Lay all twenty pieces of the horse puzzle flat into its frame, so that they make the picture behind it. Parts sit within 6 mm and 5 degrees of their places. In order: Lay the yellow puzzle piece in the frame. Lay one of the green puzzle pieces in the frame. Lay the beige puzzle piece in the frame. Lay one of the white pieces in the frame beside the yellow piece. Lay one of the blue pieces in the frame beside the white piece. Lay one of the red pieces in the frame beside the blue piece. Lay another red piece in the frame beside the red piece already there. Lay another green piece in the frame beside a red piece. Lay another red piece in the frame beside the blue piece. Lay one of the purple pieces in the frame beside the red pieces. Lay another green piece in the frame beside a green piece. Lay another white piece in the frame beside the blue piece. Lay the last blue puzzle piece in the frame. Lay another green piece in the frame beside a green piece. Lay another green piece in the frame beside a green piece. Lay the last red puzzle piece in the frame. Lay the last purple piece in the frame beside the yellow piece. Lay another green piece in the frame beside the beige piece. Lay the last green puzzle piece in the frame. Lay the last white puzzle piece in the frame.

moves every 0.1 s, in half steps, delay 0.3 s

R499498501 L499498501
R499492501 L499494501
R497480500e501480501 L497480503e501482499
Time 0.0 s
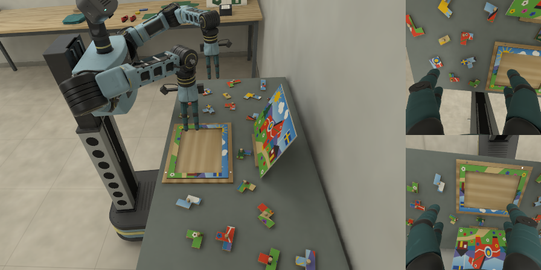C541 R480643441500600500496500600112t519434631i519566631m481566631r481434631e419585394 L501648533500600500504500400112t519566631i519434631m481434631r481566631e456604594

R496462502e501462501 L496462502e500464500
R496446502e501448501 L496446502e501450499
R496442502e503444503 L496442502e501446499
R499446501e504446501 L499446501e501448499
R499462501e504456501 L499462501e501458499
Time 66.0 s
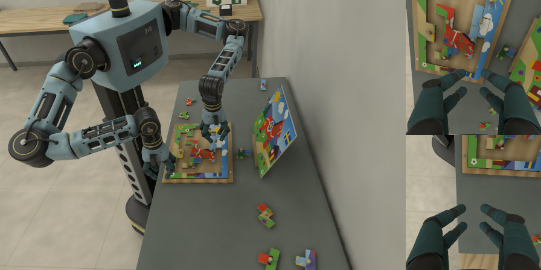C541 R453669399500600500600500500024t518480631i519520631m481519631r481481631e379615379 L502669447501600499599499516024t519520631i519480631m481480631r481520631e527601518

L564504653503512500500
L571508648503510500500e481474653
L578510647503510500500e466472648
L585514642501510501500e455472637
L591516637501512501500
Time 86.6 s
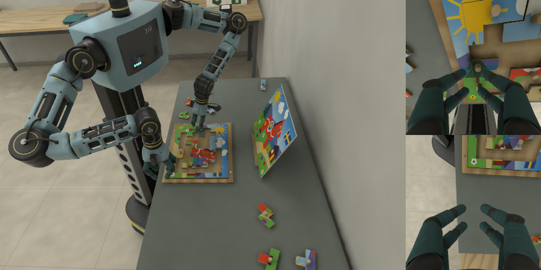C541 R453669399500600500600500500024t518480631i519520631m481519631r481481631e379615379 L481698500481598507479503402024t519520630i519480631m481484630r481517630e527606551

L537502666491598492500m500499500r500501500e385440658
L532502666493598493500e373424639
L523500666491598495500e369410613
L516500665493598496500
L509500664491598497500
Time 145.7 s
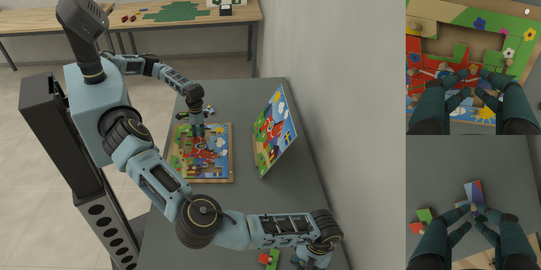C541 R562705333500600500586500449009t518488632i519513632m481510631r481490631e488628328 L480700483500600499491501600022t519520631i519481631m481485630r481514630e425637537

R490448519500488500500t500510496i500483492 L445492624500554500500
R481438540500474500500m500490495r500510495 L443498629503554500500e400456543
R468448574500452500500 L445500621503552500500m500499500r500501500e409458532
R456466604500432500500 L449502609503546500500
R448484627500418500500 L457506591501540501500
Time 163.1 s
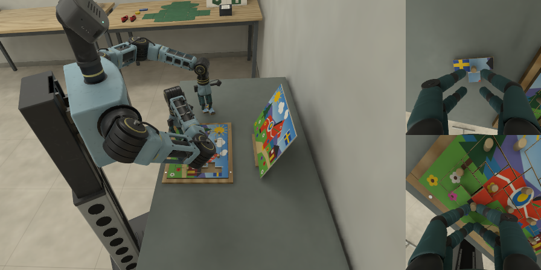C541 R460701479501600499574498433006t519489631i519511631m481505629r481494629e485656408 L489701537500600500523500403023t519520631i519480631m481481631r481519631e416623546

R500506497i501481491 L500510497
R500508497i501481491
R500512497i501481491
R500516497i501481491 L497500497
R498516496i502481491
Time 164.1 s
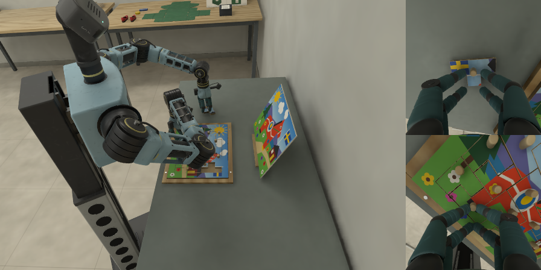C541 R460704479502600498575497434006t519489631i519511631m481505629r481494629e484656408 L488705537500600500523500403023t519520631i519480631m481481631r481519631e417625546

Rt500509496i501484492m500491495r500509495 Lt500496499i500502500m500503500r500496500
Rt500504498i501493497m500496498r500504498 Lt500494499i500504500m500504500r500495500
R499500499t500499500i500501500m500501500r500499500 L501498499t500495500m500504500r500495500
Rt500497500i500503500m500503500r500497500 Lt500496500i500504500m500504500r500495500
R499496499t500495500i500504500m500505500r500495500 Lt500496500i500504500m500504500r500495500
R500486497t500492500i500508500m500510501r500491501 Lt500496500m500504500r500495500
R498472496i500506500m500510502r500491502 Li500504500m500504500
R510458484501502499500m500508502r500492502 Lt500499500i500501500m500501500
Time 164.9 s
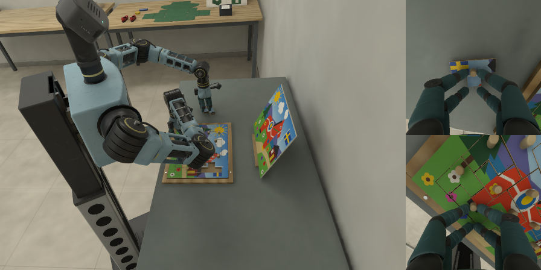C541 R460704479502600498575497434012t519486631i519514631m481508629r481491629e484656408 L489705537500600500523500403012t519513631i519485631m481486631r481513631e417625546

R526448467501506499500t500499500m500505501e529486478 L497496497t500495498i500508497m500507497r500493497
R553454442500512500500 L497484497t500491495i500514494m500513494r500487493
R575468419500516500500r500498500 L498468496t500489495i500517493m500515493r500485492
R591484402500520500500 L500450480500510500500i500516493
R598494392500522500500m500501500 L499438458500522500500t500490496i500517492r500488494
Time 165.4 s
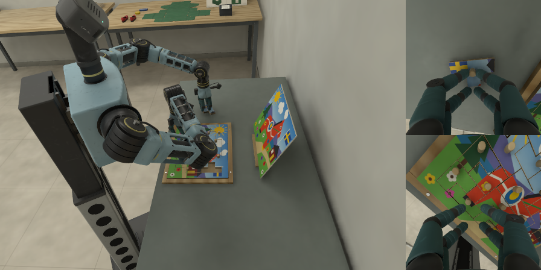C541 R464696474502600498573498432024t519480631i519520631m481519631r481481631e489655404 L489705537500600500523500403007t519510631i519487630m481493629r481505629e417624546

R602498387499524501500e536490376 L500444422500544500500
R602500387499524501500e528482375 L499462388500564500500
R605500387500524500500e520476375 L500480364500578500500
R605500387500522500500e512472378 L504492351500584500500
R602500387500522500500e505466382 L504496349500586500500
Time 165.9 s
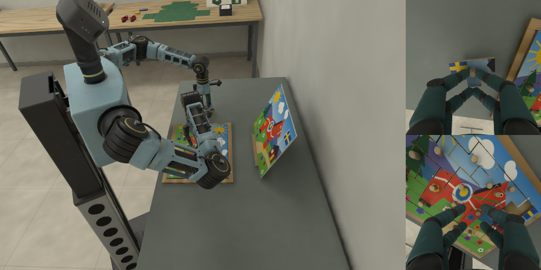C541 R484694453501600499562499421024t519480631i519520631m481520631r481480631e497654380 L489694527501600500502500400006t519510630i519487630m481493629r481505629e417621546

R602500387500522500500 L505498347500588500500
R601498389500524500500 L505500347499588501500
R600498393500524500500 L508500347499588501500
R593498400499522499500 L509498346499588501500
R584498409499518499500 L511498344499588499500
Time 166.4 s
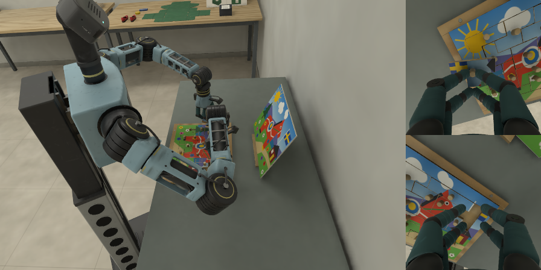C541 R507694430500600500548500412024t519480631i519520631m481520631r481480631e498647354 L490694495500600501443501418006t519510630i519487630m481493629r481505629e430622540

R571498424500516497500 L512498343499586499500
R558498437501514499500 L512498343499586499500
R544498454 L511500350499580499500
R532498467500508500500 L510502363499574499500
R518498481 L507512385499562499500
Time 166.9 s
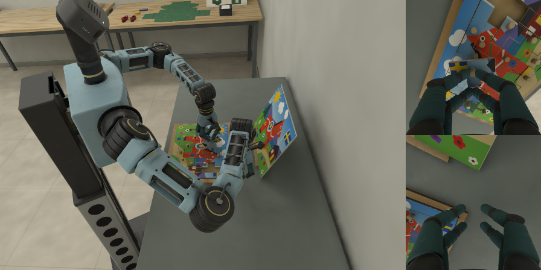C541 R523694413500600500536500407024t519480631i519520631m481520631r481480631e495641343 L493694466500600501407500463006t519510630i519487630m481493629r481505629e444623526

L505524411499548499500
L502532443499530499500
L499532475499516499500
L498524493
hold
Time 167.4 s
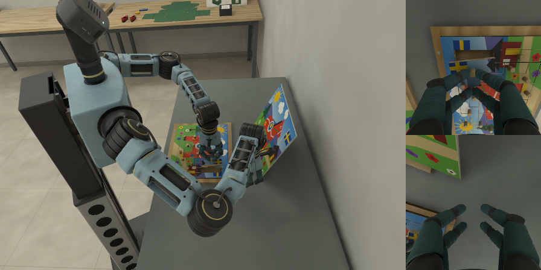C541 R529694407500600500532501405024t519480631i519520631m481520631r481480631e494638339 L495696440500600501401500510006t519510630i519487630m481493629r481505629e456625505

hold
hold
hold
hold
hold
R494500503 L496500504
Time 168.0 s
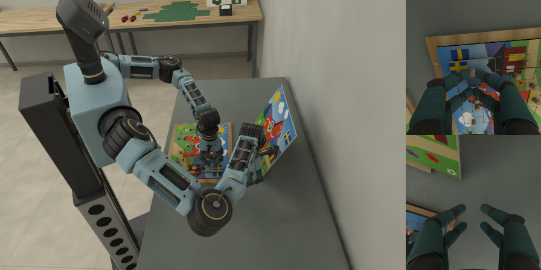C541 R529694407500600500532500405024t519480631i519520631m481520631r481480631e494638339 L495700438501600500401501515006t519510630i519487630m481493629r481505629e456627501

hold
L496500504
R497498503
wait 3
L496498502499504501500
L494500500497506500500
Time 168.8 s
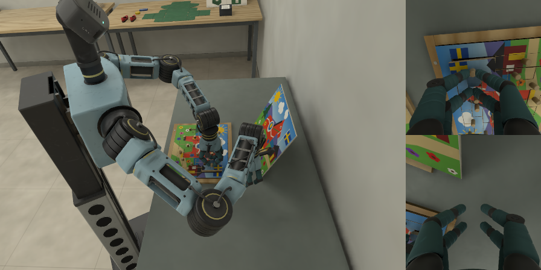C541 R529694408500600500532500405024t519480631i519520631m481520631r481480631e494639339 L495700438501600500401501514006t519510630i519487630m481493629r481505629e456628502

L494502500497506500500
hold
L497504500
L497504500
L497508500
L497510500
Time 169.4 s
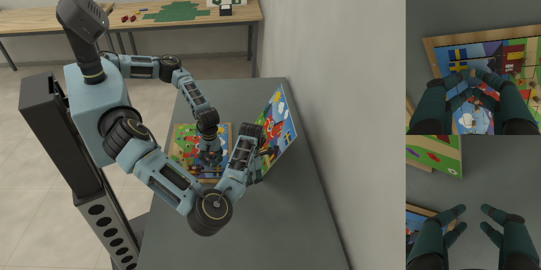C541 R529694408500600500532500405024t519480631i519520631m481520631r481480631e494639339 L494701438500600499402500517006t519510630i519487630m481493629r481505629e456628503

L499514501
L499516501
L499512501
hold
hold
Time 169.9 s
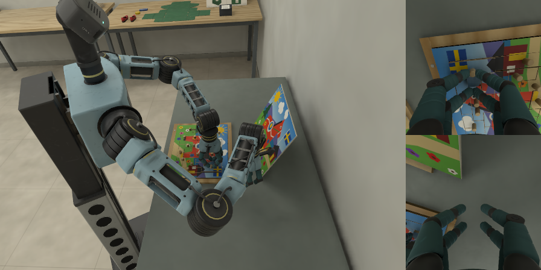C541 R529694408500600500532500405024t519480631i519520631m481520631r481480631e494639339 L495703438500600499402500517006t519510630i519487630m481493629r481505629e456629502

Lt500492497i500513495m500509496r500491496
L497498500t500497499i500504499m500503499r500497499
Lt500501500i500499500m500499500r500501500
L497494500t500503500i500497500m500497500r500503500
L499482501t500505500i500495500m500495500r500505500
L497466503t500509500i500492500m500491501r500510501
L497440511500498500500t500507500i500495500m500491501r500511501
L499420524500494500500i500498500m500493501r500509501
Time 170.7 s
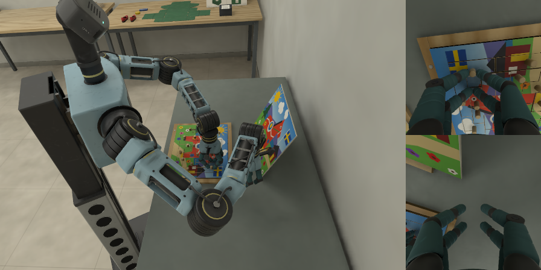C541 R529694408500600500532500405024t519480631i519520631m481520631r481480631e494639339 L495703438500600499402500518013t519513630i519484631m481490629r481508629e456629502

L501412559500486500500m500496501r500505501
L503422595500476500500m500497501r500503501
L506448630501468501500
L506474650501462501500
L505492660501460501500
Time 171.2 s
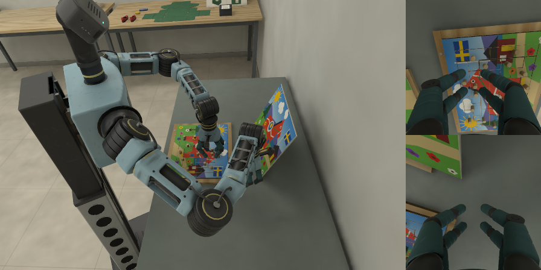C541 R529694407500600500532500405024t519480631i519520631m481520631r481480631e494639339 L495690444501600499401501513024t519520631i519479631m481482630r481519631e455623507

L506498661501458501500
L506498661501458501500
L506498661501458501500
L506500661501458501500
L506500658503460500500
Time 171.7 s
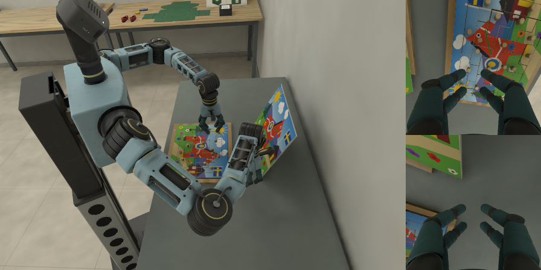C541 R529694408500600500532500405024t519480631i519520631m481520631r481480631e494639339 L497685478500600499402500482024t519520631i519480631m481480631r481520631e441618531

L506500647503462500500
L506500633503466500500
L504500612501470501500
L503500592501476499500
L501498568501482499500
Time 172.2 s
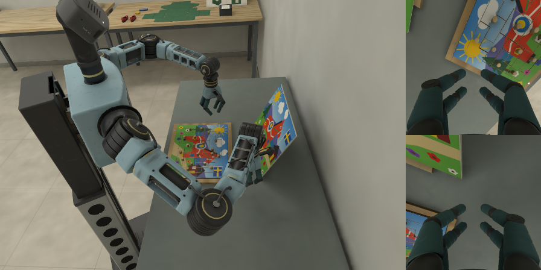C541 R528694408500600500532500405024t519480631i519520631m481520631r481480631e494639339 L499685510500600499411500455024t519520631i519480631m481480631r481520631e429618541

L501498548501488499500
L499498527
hold
hold
hold
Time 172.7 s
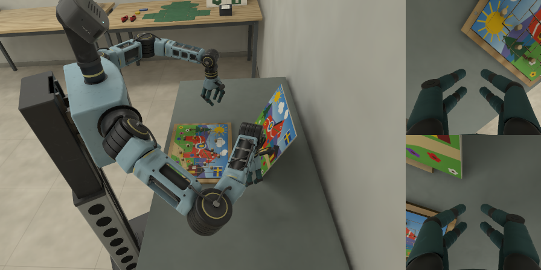C541 R528694408500600500532500405024t519480631i519520631m481520631r481480631e494639339 L500685525500600499417500444024t519520631i519480631m481480631r481520631e426618543

hold
hold
hold
L500500497
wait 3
L497498500
hold
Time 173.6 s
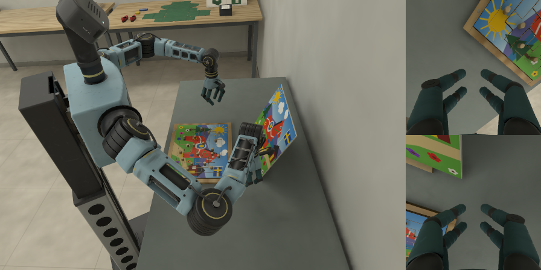C541 R528694408500600500532500405024t519480631i519520631m481520631r481480631e494639339 L500685525500600500417500443024t519520631i519480631m481480631r481520631e426618543

hold
hold
hold
hold
hold
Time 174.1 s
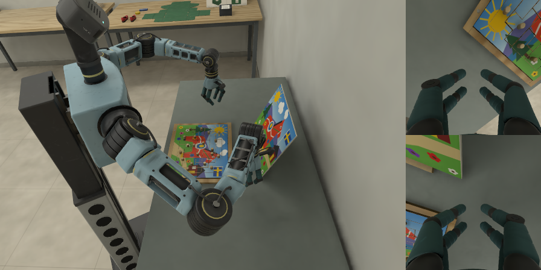C541 R528694408500600500532500405024t519480631i519520631m481520631r481480631e494639339 L500685525500600500418500443024t519520631i519480631m481480631r481520631e426618543

hold
hold
hold
hold
hold
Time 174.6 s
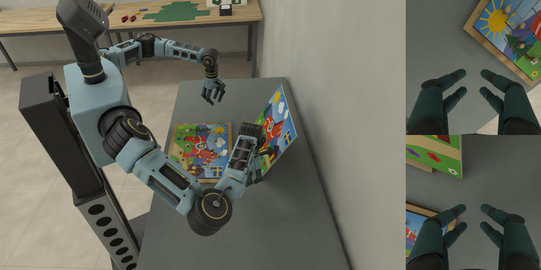C541 R528694408500600500532500405024t519480631i519520631m481520631r481480631e494639339 L500685525500600500418500443024t519520631i519480631m481480631r481520631e426618543

done
